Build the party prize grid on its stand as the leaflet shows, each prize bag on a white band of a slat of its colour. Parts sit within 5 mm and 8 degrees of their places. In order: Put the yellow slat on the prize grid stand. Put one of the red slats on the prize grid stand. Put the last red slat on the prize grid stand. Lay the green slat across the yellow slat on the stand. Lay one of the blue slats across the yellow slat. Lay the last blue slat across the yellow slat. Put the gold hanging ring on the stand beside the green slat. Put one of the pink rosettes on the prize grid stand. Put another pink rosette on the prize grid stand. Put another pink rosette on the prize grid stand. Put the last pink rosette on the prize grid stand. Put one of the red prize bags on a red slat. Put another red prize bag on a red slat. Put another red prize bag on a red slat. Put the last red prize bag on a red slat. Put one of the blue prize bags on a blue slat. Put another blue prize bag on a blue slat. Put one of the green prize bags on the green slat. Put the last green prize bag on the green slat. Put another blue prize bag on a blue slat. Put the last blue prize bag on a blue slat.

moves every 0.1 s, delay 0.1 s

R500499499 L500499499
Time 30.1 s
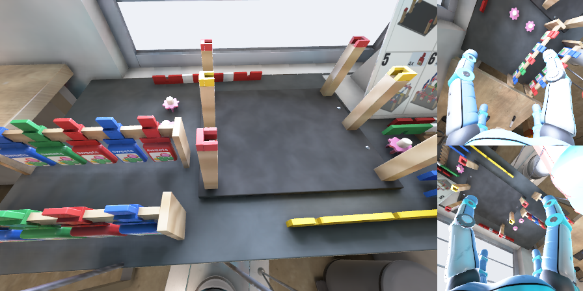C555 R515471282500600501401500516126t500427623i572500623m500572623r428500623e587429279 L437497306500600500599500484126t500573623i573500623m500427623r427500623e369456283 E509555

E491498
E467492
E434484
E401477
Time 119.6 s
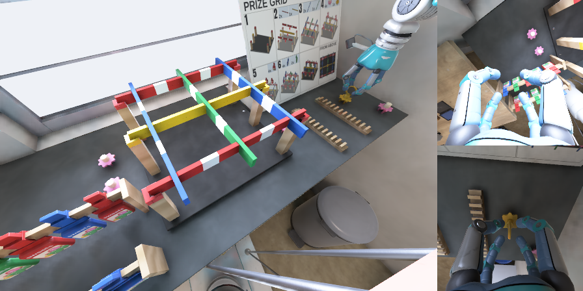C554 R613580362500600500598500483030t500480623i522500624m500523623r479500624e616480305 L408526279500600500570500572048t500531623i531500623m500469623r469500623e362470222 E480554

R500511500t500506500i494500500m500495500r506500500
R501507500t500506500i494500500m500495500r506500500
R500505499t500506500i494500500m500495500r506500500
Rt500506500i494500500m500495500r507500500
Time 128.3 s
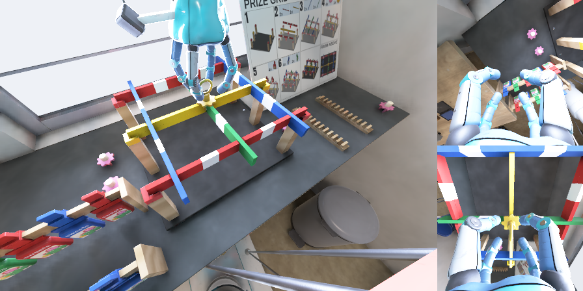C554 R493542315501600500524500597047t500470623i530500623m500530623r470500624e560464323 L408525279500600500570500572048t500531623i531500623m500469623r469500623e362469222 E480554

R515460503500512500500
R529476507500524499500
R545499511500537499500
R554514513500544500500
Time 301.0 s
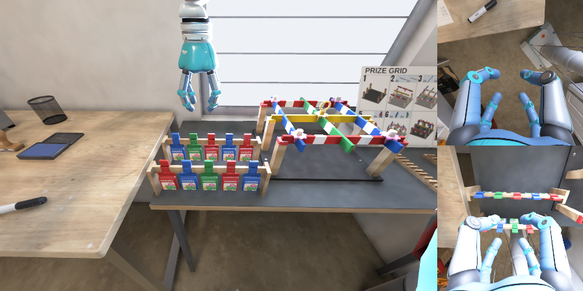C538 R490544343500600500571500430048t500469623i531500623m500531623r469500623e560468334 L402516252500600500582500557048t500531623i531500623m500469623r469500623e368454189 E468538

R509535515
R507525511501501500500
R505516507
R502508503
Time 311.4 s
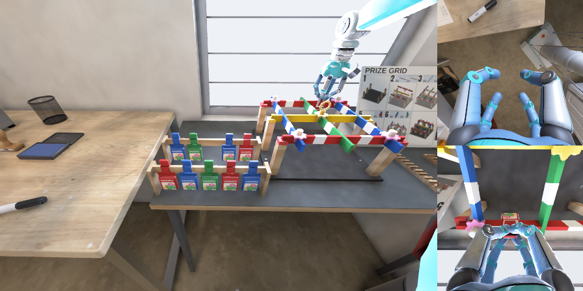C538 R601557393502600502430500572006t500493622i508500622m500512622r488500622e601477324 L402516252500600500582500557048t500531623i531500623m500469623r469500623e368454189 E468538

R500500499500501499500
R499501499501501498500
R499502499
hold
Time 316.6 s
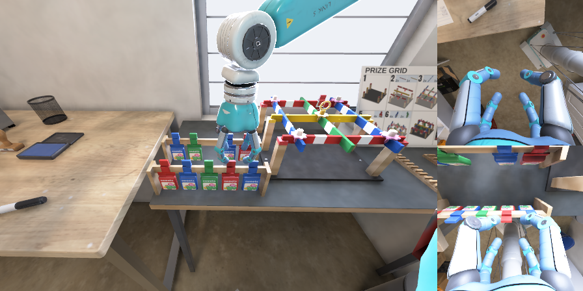C538 R509561319501600501569500427049t500469623i531500623m500531623r469500623e573476334 L402516252500600500582500557048t500531623i531500623m500469623r469500623e368454189 E468538

hold
R499501501t500505500i495500500m500496500r505500500
R498504502500499501500
R497507502499499501500t500505500i495500500m500496500r505500500
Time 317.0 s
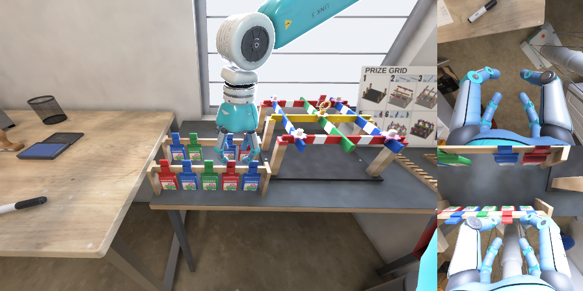C538 R509562319500600501569500427045t500472623i529500623m500530623r471500623e573476334 L402516252500600500582500557048t500531623i531500623m500469623r469500623e368454189 E468538

R497509502t500505500i495500500m500496500r505500500
R498510501t500505500i495500500m500496500r505500500
R499510500t500505500i495500500m500496500r505500500
R500509500t500505500i494500500m500496500r506500500
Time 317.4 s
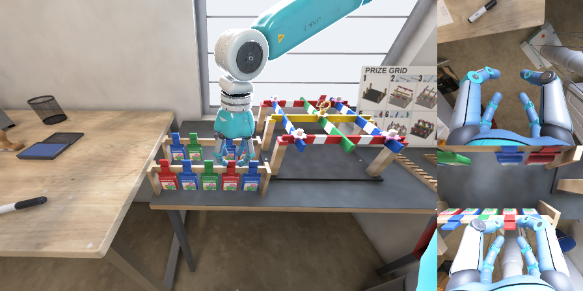C538 R508567320500600500569500428034t500478623i523500623m500525623r477500623e572479333 L402516252500600500582500557048t500531623i531500623m500469623r469500623e368454189 E468538

R500507500t500505500i494500500m500496500r506500500
R500505500t500505500i494500500m500496500r506500500
R500503499t500505500i494500500m500496501r506500500
Rt500505500i494500500m500496500r506500500
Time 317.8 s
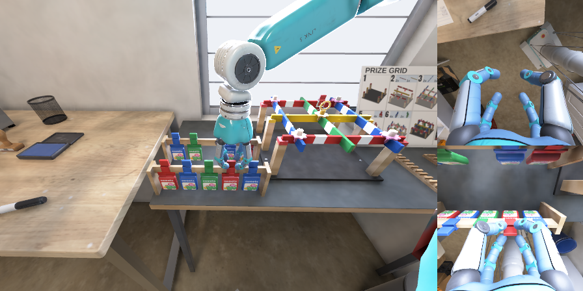C538 R508570320500600500569500428023t500484623i517500624m500521623r483500624e571482333 L402516252500600500582500557048t500531623i531500623m500469623r469500623e368454189 E468538

Rt500505500i494500500m500495500r506500500
R501499500t500505500i494500500m500494500r506500500
Rt500502500i494500499m500495500r502500499
Rt500500499i499500499m500494500
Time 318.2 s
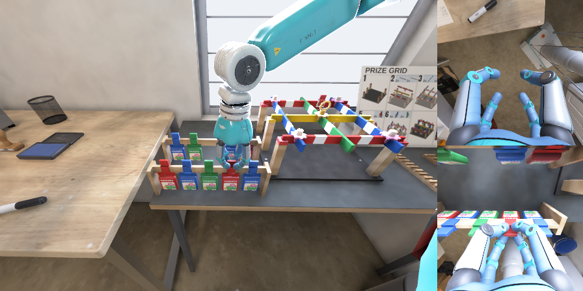C538 R508570320500600500569500428013t500489624i511500624m500515623r488500625e571482333 L402516252500600500582500557048t500531623i531500623m500469623r469500623e368454189 E468538

Rm500494500
Rt500505498i493500497m500496498r507500497
Rt500511495i484500492m500488493r515500493
Rt500516492i476500486m500481487r522500487
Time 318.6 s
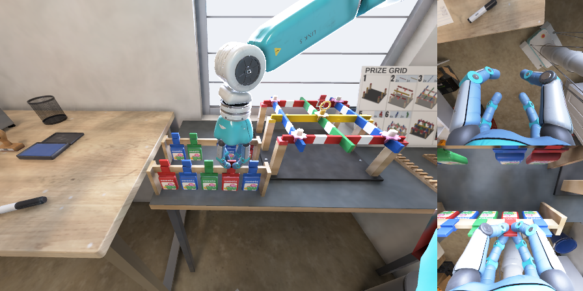C538 R508570320500600500569500428010t500489623i511500624m500512624r488500623e571482333 L402516252500600500582500557048t500531623i531500623m500469623r469500623e368454189 E468538

Rt500516491i476500484m500479486r524500485
R500497499t500515491
R500492499
R500487499
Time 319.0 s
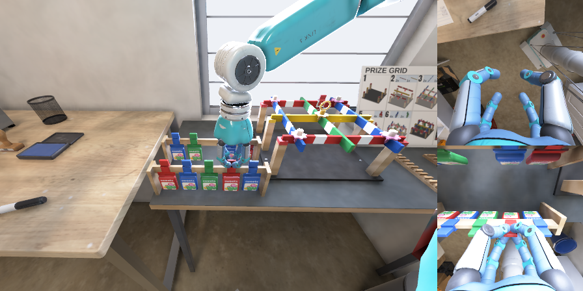C538 R508570320500600500569500428006t500491623i509500623m500511622r490500623e571482333 L402516252500600500582500557048t500531623i531500623m500469623r469500623e368454189 E468538

R500485499
R500483498
R501477496
R501470494
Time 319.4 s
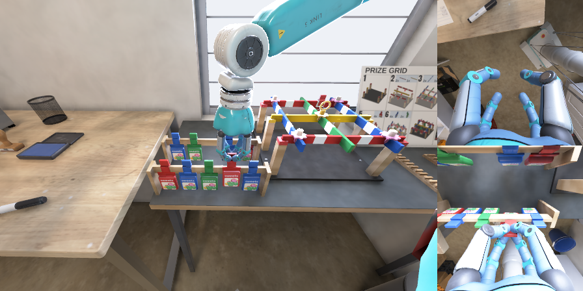C538 R508563320500600500569500428006t500491623i509500623m500511622r490500623e572479333 L402516252500600500582500557048t500531623i531500623m500469623r469500623e368454189 E468538

R501459493e506473501
R502450493
R513448497
R526452501499499500500
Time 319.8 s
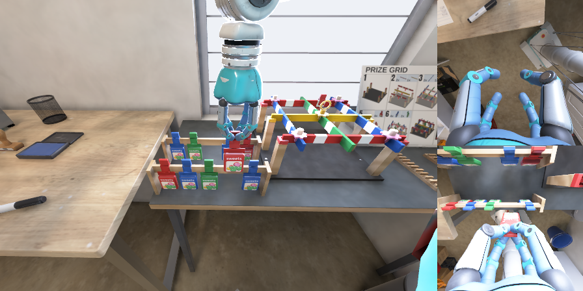C538 R508545317499600500569500428006t500491623i509500623m500511622r490500623e575468334 L402516252500600500582500557048t500531623i531500623m500469623r469500623e368454189 E468538

R542466505
R553480507
R558488507499500500500e558483471
R559491507
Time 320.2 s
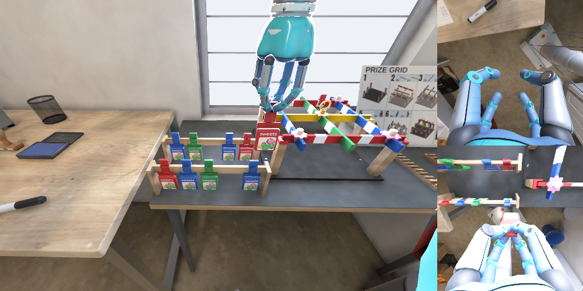C538 R528532320499600499570500428006t500491623i509500623m500511622r490500623e594457327 L402516252500600500582500557048t500531623i531500623m500469623r469500623e368454189 E468538

R559491507499500500500
R558491507
R558490508
R559490508499500500500
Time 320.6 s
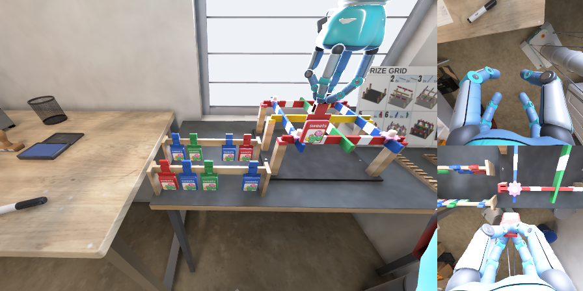C538 R553529323499600497570499428006t500491623i509500623m500511622r490500623e618451309 L402516252500600500582500557048t500531623i531500623m500469623r469500623e368454189 E468538

R559491508
R558492508499499499500i477499485r522499486
R558496509499499499500i477499485r522499486e516495461
R556504509i477499485r522499486
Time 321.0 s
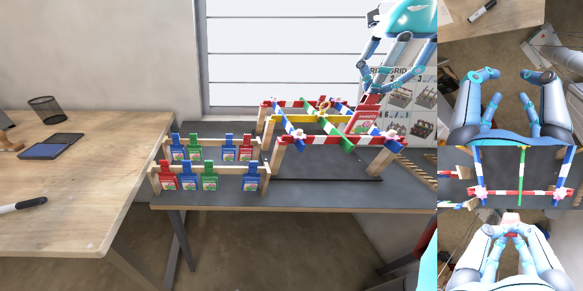C538 R579526326500600496570497429006t500491623i509500623m500511622r490500623e630445287 L402516252500600500582500557048t500531623i531500623m500469623r469500623e368454189 E468538

R548521507i477499485r522499486
R538537505i477499485r522499486
R522543504500500500500i477499485r522499486
R509540502i477499485r522498486
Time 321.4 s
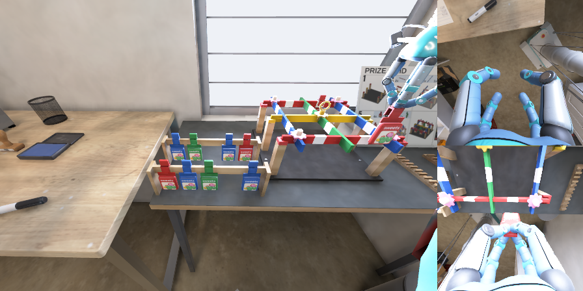C538 R599537329500600495570496429006t500491623i509500623m500511622r490500623e633444280 L402516252500600500582500557048t500531623i531500623m500469623r469500623e368454189 E468538

R502530500i477498485r522498486
R500519499i477498485r522498486
R500509500i477498485r522498486
R500503500i477498485r522498486
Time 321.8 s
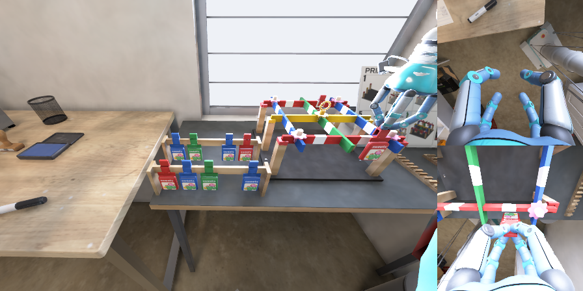C538 R600549329500600495570496429006t500491623i509500623m500511622r490500623e631447287 L402516252500600500582500557048t500531623i531500623m500469623r469500623e368454189 E468538

Ri477498485r522498486
Ri477498485r522498486
Ri477498485r522498486
Ri477498485r522498486
Ri477498485r522498486
Ri477498485r522498486
Ri477498485m501480487r522498486
Ri477498485m501480487r522498486
Ri477498485m501480487r522498486
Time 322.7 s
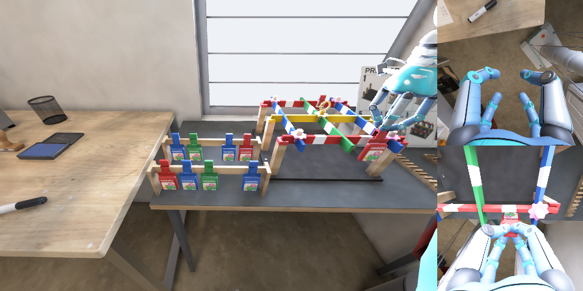C538 R600550329500600495570496429006t500491623i509500623m500511622r490500623e631447288 L402516252500600500582500557048t500531623i531500623m500469623r469500623e368454189 E468538

Ri477498485m501480487r522498486
Ri477498485m501480487r522498486
Ri477498485m501480487r522498486
Ri477498485m501480487r522498486
Ri477498485m501480487r522498486
R500499501i477498485m501480487r522498486
R499500503i477498485m501480487r522498486
R499501504501500500500i477498485m501480487r522498486
R500501505i477498485m501480487r522497486
